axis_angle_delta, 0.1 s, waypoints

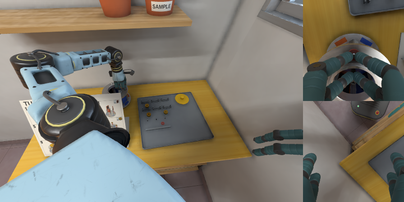R 402 -98 1161, 0 0 -100, -29 96 0, 112, tips 19 -66 131, 19 66 131, -19 66 131, -19 -66 131. L 318 598 944, 0 0 -100, -64 -77 0, 2, tips 19 9 131, 19 -9 131, -19 -6 130, -19 6 131. Base. Head 49 50. Camera 103 61 1468, 42 49 -77, 76 -65 0

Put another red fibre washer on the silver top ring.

right position: 0.0 0.0 0.0; rotation: 0.98 -0.21 -0.02 0.1; index: 0.0 0.0 0.0; middle: 0.0 0.0 0.0
left position: 0.0 0.0 0.0; gripper: 0.0; thumb: 0.0 0.1 -0.1; index: 0.0 0.0 -0.1; middle: 0.0 -0.3 0.0; ring: 0.0 0.3 0.0
base: 0.0 0.0 0.0
head: -0.1 0.0
